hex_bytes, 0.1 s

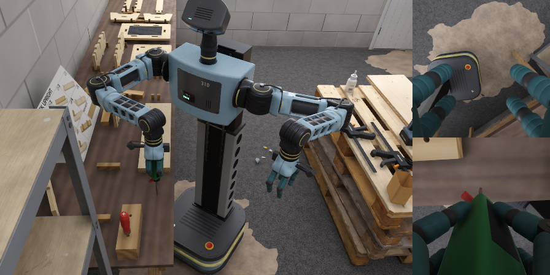R -142 889 863, 0 100 1, -2 -1 100, 18, tips 20 -17 129, 19 17 130, -19 17 130, -19 -18 130. L 281 825 746, 0 100 0, -64 0 -77, 54, tips 19 35 131, 19 -35 131, -19 -35 131, -19 35 131. Base. Camera 1105, 3 65 76, 100 -5 0

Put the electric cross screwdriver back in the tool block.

8457867BD7FB7FD8D5F9D80080080080080080080080080080080080080080080080080080082D800800800800800800800800800800800800800800800
